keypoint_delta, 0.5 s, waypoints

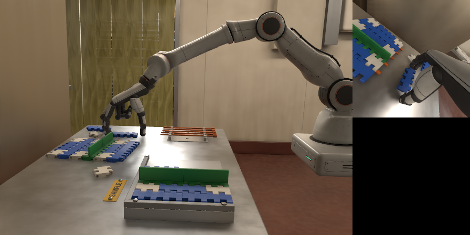R -191 295 1228, 0 100 1, -100 0 6, 114, tips 21 -1 177, 34 134 178, 9 134 178, -14 57 94, -30 55 85. Base. Camera 315, 0 19 98, 100 -2 0

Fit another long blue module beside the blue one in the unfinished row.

R500501500470499501531500498t500514500i500489500m500490500r500500498l501500498 B500500500
